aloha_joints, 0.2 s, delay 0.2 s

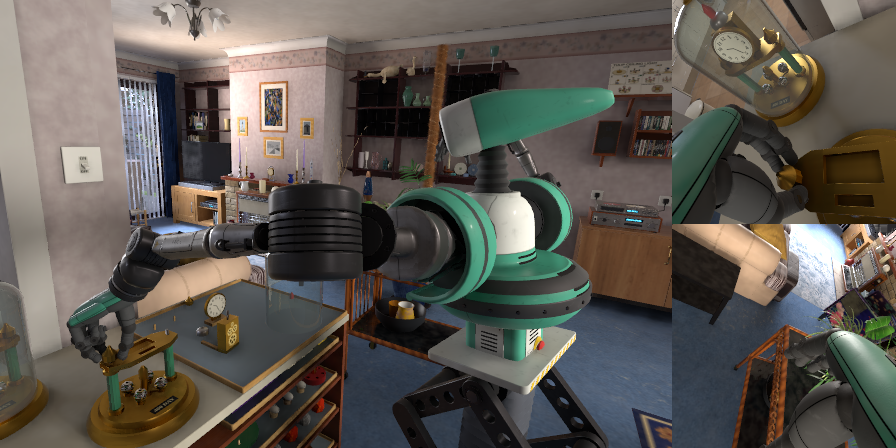R joints 108 80 -43 100 -92 113 -162, 380 -427 1282, -1 -1 -100, 100 -1 0, 96, tips 15 -12 123, 21 106 124, 4 106 125, -13 107 122, -28 104 102. L joints 50 112 -58 103 73 -48 53, 396 620 960, -1 -1 -100, -73 -69 1, 21, tips 19 -28 124, 24 -64 125, 6 -65 125, -10 -40 61, -21 -39 55. Torso joints 247. Base. Camera -278 738 1332, 71 -67 -22, -68 -73 4
[0.878, 1.948, -1.015, 1.802, 1.279, -0.844, 0.920, 0.22, 0.019, -0.028, 0.124, 0.024, -0.064, 0.125, 0.006, -0.065, 0.125, -0.010, -0.040, 0.061, -0.021, -0.039, 0.055, 1.888, 1.391, -0.750, 1.744, -1.602, 1.965, -2.826, 1.00, 0.015, -0.012, 0.123, 0.021, 0.106, 0.124, 0.004, 0.106, 0.125, -0.013, 0.107, 0.122, -0.028, 0.104, 0.102, 0.247, 0.000, 0.000, 0.000]

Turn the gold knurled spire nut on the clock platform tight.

[0.834, 1.800, -0.877, 1.800, 1.049, -1.306, 1.530, 0.18, 0.016, -0.032, 0.123, 0.024, -0.064, 0.124, 0.007, -0.064, 0.125, -0.010, -0.040, 0.066, -0.021, -0.039, 0.060, 1.889, 1.394, -0.748, 1.746, -1.599, 1.966, -2.826, 1.00, 0.015, -0.012, 0.123, 0.021, 0.106, 0.124, 0.004, 0.106, 0.125, -0.013, 0.107, 0.122, -0.028, 0.104, 0.102, 0.247, 0.000, 0.000, 0.000]
